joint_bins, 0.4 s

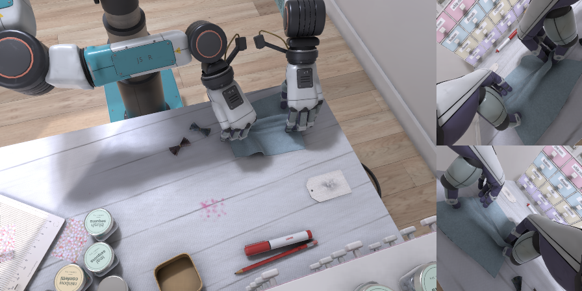R joints 67 3 -87 95 25 -81 72, 473 182 765, 1 0 -100, 94 34 1, 0, tips 16 40 122, 22 53 120, 4 50 123, -13 48 119, -28 50 106. L joints 4 40 2 120 37 -76 9, 467 310 765, 0 1 -100, -99 15 0, 50, tips 15 -15 122, 21 -80 123, 4 -79 123, -12 -81 120, -28 -82 106. Torso joints 327. Camera 823 -4 1405, -45 18 -88, 30 95 5

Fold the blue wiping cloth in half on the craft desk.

128 128 128 128 128 128 128 0 128 128 128 128 128 128 128 128 128 128 128 128 128 128 128 128 128 129 129 128 128 128 26 130 104 121 127 141 126 128 135 126 128 131 128 128 131 129 128
